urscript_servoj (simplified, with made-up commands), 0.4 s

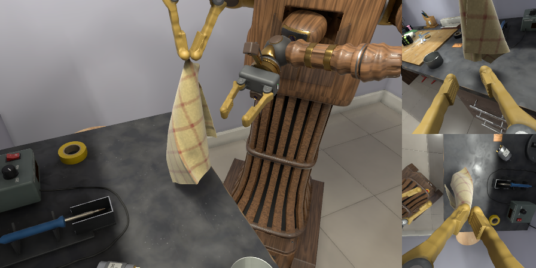R joints 147 -9 4 64 2 -72 152, 570 -156 1063, 16 -4 -99, 58 -81 13, 1. L joints 89 2 76 116 15 97 105, 458 -95 889, 92 -20 -34, -22 -98 0, 36. Torso joints 274. Camera 997 23 1261, -74 -27 -62, -36 93 2
right: servoj([2.5608, -0.1565, 0.0632, 1.1240, 0.0276, -1.2589, 2.6576])
right: rq_move(253)
left: servoj([1.5605, 0.0420, 1.3262, 2.0273, 0.2541, 1.6938, 1.8371])
left: rq_move(163)
set_torso([0.274])

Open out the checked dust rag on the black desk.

right: servoj([2.5554, -0.1746, 0.0112, 1.1115, 0.1241, -1.3055, 2.9071])
right: rq_move(248)
left: servoj([1.5544, 0.0179, 1.3327, 2.0223, 0.2644, 1.7390, 1.8471])
